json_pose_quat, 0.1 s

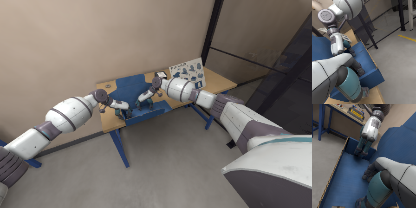R 758 -235 23, -1 0 -100, 34 94 0, 63, tips 21 15 153, 30 97 154, 6 98 154. L 721 -61 34, 0 0 -100, -2 100 0, 22, tips 21 -37 152, 30 -78 153, 6 -80 153. Base. Head -25 42. Camera 113 -34 666, 68 -31 -67, -42 -91 0
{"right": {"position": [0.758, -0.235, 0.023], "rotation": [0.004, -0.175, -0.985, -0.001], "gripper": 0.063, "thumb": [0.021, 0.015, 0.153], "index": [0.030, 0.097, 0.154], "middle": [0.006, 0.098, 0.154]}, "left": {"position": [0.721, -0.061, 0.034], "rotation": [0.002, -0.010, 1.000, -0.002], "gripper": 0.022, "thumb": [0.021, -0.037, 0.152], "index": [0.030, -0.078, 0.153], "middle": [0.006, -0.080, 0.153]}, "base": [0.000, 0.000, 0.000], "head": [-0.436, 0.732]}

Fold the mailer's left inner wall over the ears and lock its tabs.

{"right": {"position": [0.757, -0.237, 0.003], "rotation": [0.004, -0.173, -0.985, 0.002], "gripper": 0.061, "thumb": [0.021, 0.018, 0.154], "index": [0.030, 0.101, 0.155], "middle": [0.006, 0.100, 0.155]}, "left": {"position": [0.723, -0.060, 0.031], "rotation": [-0.001, -0.009, 1.000, -0.005], "gripper": 0.006, "thumb": [0.023, -0.052, 0.148], "index": [0.029, -0.066, 0.150], "middle": [0.006, -0.076, 0.152]}}
